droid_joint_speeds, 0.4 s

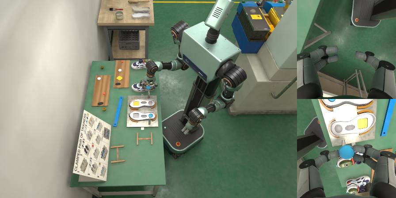R joints -17 -6 134 -6 -110 35, 326 -221 1045, 11 0 -99, 76 -64 8, 29, tips 0 -25 129, 12 22 130, -12 22 130. L joints -20 0 132 0 -112 1, 292 238 1022, 0 0 -100, -100 -2 0, 36, tips 0 28 129, 12 -26 130, -12 -26 130. Torso joints 928. Base. Camera 877 534 2323, -32 -44 -84, -82 57 2

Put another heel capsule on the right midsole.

[0.00, 0.02, 0.00, 0.02, 0.00, 0.01, 0.88, 0.000, 0.000, 0.000, 0.000, 0.000, 0.000, 0.000, 0.000, 0.000, 0.00, -0.01, 0.00, -0.02, 0.00, -0.01, 0.72, 0.000, 0.000, 0.000, 0.000, 0.000, 0.000, 0.000, 0.000, 0.000, 0.000, -0.027, 0.037, 0.259]
